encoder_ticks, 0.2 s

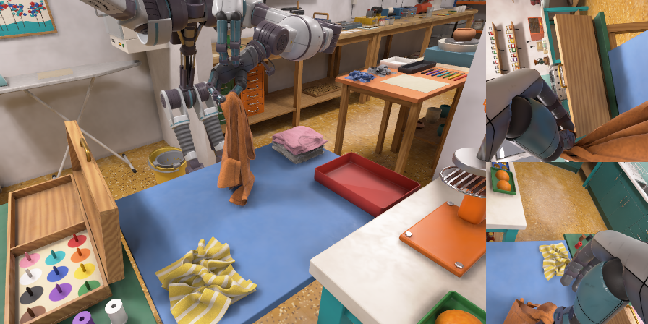R joints 139 43 -103 98 81 -96 93, 759 -222 436, -13 7 -99, 73 -66 -14, 35, tips 21 31 153, 30 85 155, 6 86 154. L joints 97 25 -77 100 92 -34 -86, 721 -233 309, 66 -56 -51, 65 76 0, 0, tips 21 -52 151, 27 -69 153, 5 -66 152. Torso joints 484. Base. Camera 1412 -621 585, -73 46 -51, 55 83 -5
3624,2535,870,3166,2966,958,3105,35,21,31,153,30,85,155,6,86,154,3156,2329,1174,3183,3097,1665,1066,0,21,-52,151,27,-69,153,5,-66,152,484,0,0,2048

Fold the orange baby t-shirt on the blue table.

3626,2568,876,3191,2941,1002,3058,36,21,30,153,30,86,155,6,86,154,3156,2330,1174,3184,3096,1665,1067,0,26,-79,138,29,-49,144,7,-59,148,484,0,0,2048
